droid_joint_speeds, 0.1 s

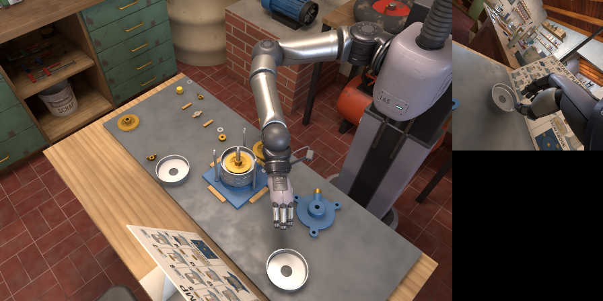R joints 87 44 87 96 -100 -26 14, 581 12 992, 21 32 -92, 66 65 37, 19, tips 13 24 104, 18 54 105, 3 58 105, -10 57 102. Torso joints 786. Base. Camera 937 213 1755, -41 -47 -78, -73 68 -3

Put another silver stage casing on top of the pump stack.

[-0.29, -0.07, -0.06, -0.13, -0.46, 0.40, 0.04, 0.73, 0.000, -0.032, 0.014, 0.000, 0.025, 0.009, 0.000, 0.000, 0.000, 0.000, 0.000, 0.000, 0.000, 0.000, 0.000, 0.00]
